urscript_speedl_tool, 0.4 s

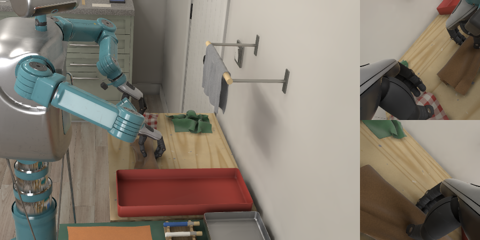R -37 1003 1634, 0 100 0, 99 0 15, 25, tips 15 26 124, 21 66 126, 5 67 125. L -121 927 1806, 0 100 0, -100 0 3, 29, tips 15 -25 124, 21 -69 125, 4 -69 125. Base. Camera 1019, 3 46 89, 100 -8 0

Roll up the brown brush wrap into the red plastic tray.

speedl(in_tool([0.000, 0.000, 0.000, 0.00, 0.00, 0.00]), a=5) # right
rq_move(249) # right
set_thumb([0.003, 0.018, -0.004]) # right
set_index([-0.002, -0.013, -0.004]) # right
set_middle([0.000, -0.005, -0.002]) # right
speedl(in_tool([0.000, 0.000, 0.000, 0.00, 0.00, 0.00]), a=5) # left
rq_move(177) # left
set_thumb([0.000, 0.000, 0.000]) # left
set_index([0.000, 0.000, 0.000]) # left
set_middle([0.000, 0.000, 0.000]) # left
set_base([0.000, 0.000, 0.000])
